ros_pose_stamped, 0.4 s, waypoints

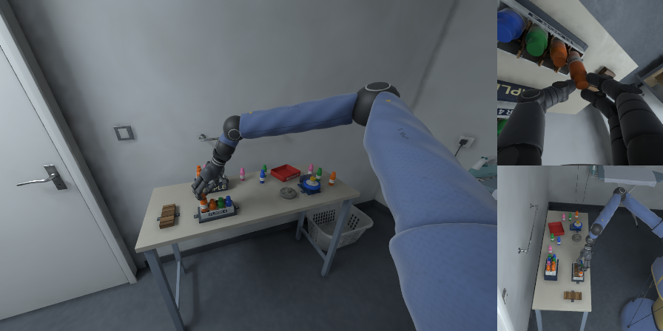R 814 -43 141, 20 42 -88, -55 80 25, 10, tips 0 -18 176, 15 18 179, -15 12 176. Base. Head -19 26. Camera 144 -36 599, 85 -29 -44, -33 -94 0
pose: {position: {x: 0.8137, y: -0.0427, z: 0.1409}, orientation: {x: -0.262, y: 0.935, z: 0.180, w: 0.160}}
gripper: {position: 0.0103}
thumb: {thumb_x: 0.0000, thumb_y: -0.0177, thumb_z: 0.1762}
index: {index_x: 0.0152, index_y: 0.0183, index_z: 0.1789}
middle: {middle_x: -0.0152, middle_y: 0.0118, middle_z: 0.1761}
base: {forward: 0.0000, left: 0.0000, turn_left: 0.000}
head: {pan: -0.334, tilt: 0.453}

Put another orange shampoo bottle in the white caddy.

pose: {position: {x: 0.8136, y: -0.0437, z: 0.1077}, orientation: {x: -0.262, y: 0.935, z: 0.179, w: 0.160}}
gripper: {position: 0.0000}
thumb: {thumb_x: 0.0000, thumb_y: -0.0110, thumb_z: 0.1737}
index: {index_x: 0.0152, index_y: 0.0078, index_z: 0.1752}
middle: {middle_x: -0.0152, middle_y: 0.0115, middle_z: 0.1760}
